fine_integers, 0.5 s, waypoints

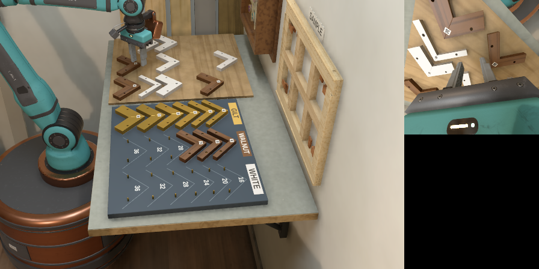R 378 -76 78, 2 1 -100, -64 77 -1, 38. Camera 254 -1600 946, 18 76 -62, 97 -23 0
37812,-7574,7832,-10678,29373,8,3812

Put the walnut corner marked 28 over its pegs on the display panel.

34504,-2013,5902,-10723,29530,48,3812
